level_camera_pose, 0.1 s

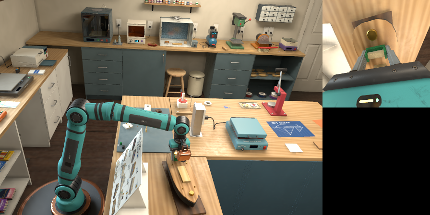R 159 1016 1170, 0 100 0, 98 0 22, 52. Base. Camera 1127, 3 51 86, 100 -6 0
R540754542500600500598500522052 B500500500

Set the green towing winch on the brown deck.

R540756542500600500598500522047
